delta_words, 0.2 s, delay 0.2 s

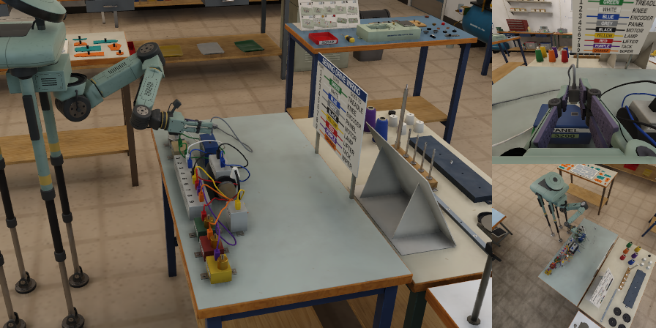R -137 907 1920, 94 24 24, 25 -2 -97, 18. Base. Camera 1060, 1 49 87, 100 -1 0

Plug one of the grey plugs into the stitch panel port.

R left 2 down 14 near 5 tipaway 1 tipright 2 close 9 B500500500
